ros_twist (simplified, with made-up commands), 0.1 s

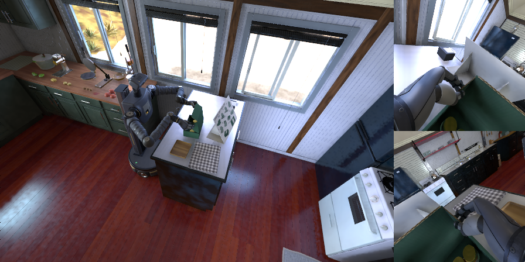R 631 -121 175, 74 50 -46, 56 -83 1, 1, tips 16 42 123, 25 59 126, 6 57 125, -10 41 58, -21 40 53. L 628 110 177, 75 -47 -45, -54 -84 -1, 1, tips 15 -41 123, 23 -58 127, 6 -56 125, -10 -41 57, -22 -41 53. Base. Camera 884 -1241 1327, -13 67 -73, 97 23 4

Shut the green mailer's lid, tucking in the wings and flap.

right_twist: {linear: {x: -0.011, y: 0.021, z: -0.009}, angular: {x: 0.00, y: 0.00, z: 0.00}}
right_gripper: {position: 0.000}
right_thumb: {thumb_x: 0.000, thumb_y: 0.000, thumb_z: 0.000}
right_index: {index_x: 0.000, index_y: 0.000, index_z: 0.000}
right_middle: {middle_x: 0.000, middle_y: 0.000, middle_z: 0.000}
right_ring: {ring_x: 0.000, ring_y: 0.000, ring_z: 0.000}
right_little: {little_x: 0.000, little_y: 0.000, little_z: 0.000}
left_twist: {linear: {x: -0.006, y: -0.021, z: -0.005}, angular: {x: 0.00, y: 0.00, z: 0.00}}
left_gripper: {position: 0.000}
left_thumb: {thumb_x: 0.000, thumb_y: 0.000, thumb_z: 0.000}
left_index: {index_x: 0.000, index_y: 0.000, index_z: 0.000}
left_middle: {middle_x: 0.000, middle_y: 0.000, middle_z: 0.000}
left_ring: {ring_x: 0.000, ring_y: 0.000, ring_z: 0.000}
left_little: {little_x: -0.004, little_y: -0.008, little_z: -0.018}
cmd_vel: {linear: {x: 0.000, y: 0.000}, angular: {z: 0.00}}
